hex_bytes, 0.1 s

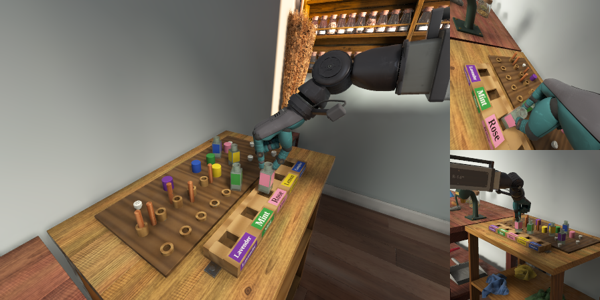R 97 255 418, -1 100 -1, -100 -1 9, 0, tips 15 32 122, 16 62 122, 7 32 70, -8 29 64, -17 31 57. Camera 367, -1 46 89, 100 2 0

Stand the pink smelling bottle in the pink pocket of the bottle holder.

80280181A81980E872FFF800800800800800800800800800800800800800800800
